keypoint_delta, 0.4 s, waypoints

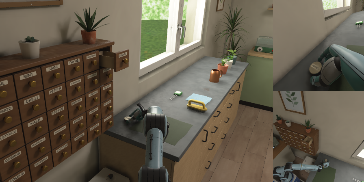R -27 865 1548, -74 65 16, 20 0 98, 42, tips 18 15 148, 18 97 149, 7 52 89, -12 47 79, -26 47 70. Camera 886, 1 39 92, 100 -3 0

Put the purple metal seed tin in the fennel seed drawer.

R498501498502500508500501493t500505500i500495500m501500500r500500500l500500500
